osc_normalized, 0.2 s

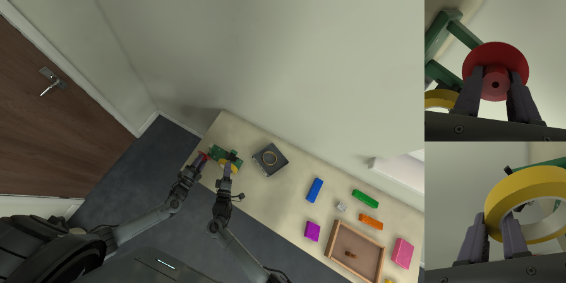R 416 21 146, 98 22 -2, -3 3 -100, 21. L 410 158 105, 99 -17 0, 9 52 85, 33. Base. Camera 212 22 931, 35 14 -93, 38 -92 0

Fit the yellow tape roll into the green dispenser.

[0.062, 0.035, -0.020, -0.032, -0.045, 0.029, 0.81, 0.000, 0.000, 0.000, 0.000, 0.000, 0.000, 0.55, 0.000, 0.000, 0.000]
